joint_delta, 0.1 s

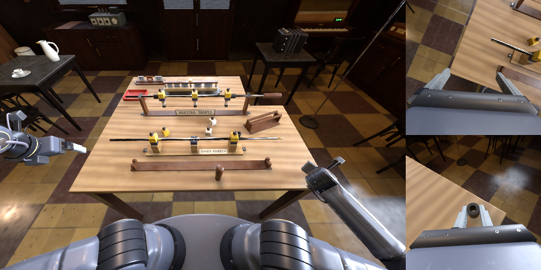R joints 108 75 93 129 37 -76 78, 360 -532 39, 49 -57 -66, -76 -65 -2, 27. L joints 115 52 130 107 109 -89 23, 325 487 237, 41 12 -91, 29 -96 0, 110. Torso joints 482. Base. Head 0 50. Camera 47 0 671, 64 0 -77, 0 -100 0

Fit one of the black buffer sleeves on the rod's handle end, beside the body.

R443491567427678461481490 L501507492510493508503500 T508 B500500500
